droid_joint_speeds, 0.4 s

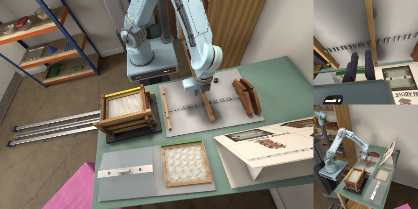R joints -52 33 -26 106 6 52 1, 470 271 93, 1 0 -100, -3 100 0, 18. Torso joints 497. Base. Camera 821 139 650, -51 -11 -86, 11 98 -19

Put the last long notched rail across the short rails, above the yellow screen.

[0.00, 0.06, 0.02, 0.02, 0.06, -0.08, 0.03, 0.75, 0.000, 0.000, 0.000, 0.000]
